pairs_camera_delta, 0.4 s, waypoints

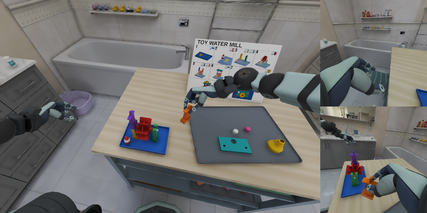R 104 9 488, -49 83 26, -67 -55 50, 3, tips 13 28 104, 14 49 105, 5 38 53, -9 36 47. L -332 23 511, 65 20 73, 47 65 -59, 30, tips 13 -10 104, 12 -69 105, 5 -36 62, -9 -34 55. Base. Head 12 48. Camera 548, 0 -67 -74

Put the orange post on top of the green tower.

R: position x=-87 y=+3 z=-22 rotation rx=-0.2 ry=-17.6 rz=-19.3 grip=-3 thumb thumb_x=+2 thumb_y=+16 thumb_z=-6 index index_x=+2 index_y=-15 index_z=-6 middle middle_x=+0 middle_y=+0 middle_z=+0 ring ring_x=+0 ring_y=+0 ring_z=+0 | L: grip=+1 thumb thumb_x=+0 thumb_y=+0 thumb_z=+0 index index_x=+0 index_y=+0 index_z=+0 middle middle_x=+0 middle_y=+0 middle_z=+0 ring ring_x=+0 ring_y=+0 ring_z=+0 | base forward=+0 left=+0 turn_left=+0.0
